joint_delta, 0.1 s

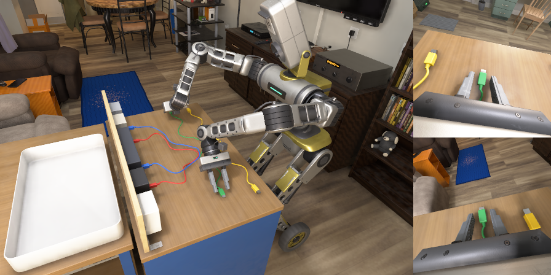R joints 107 40 -129 96 -108 103 146, 457 -383 821, -4 -77 -64, -100 5 0, 36. L joints 107 12 -129 86 -94 101 150, 488 218 821, 9 76 -64, 99 -12 0, 36. Torso joints 276. Base. Camera 850 802 1543, -37 -72 -59, -89 45 1

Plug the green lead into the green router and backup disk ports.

R497503498499495495500500 L502497487499504488502500 B500500500
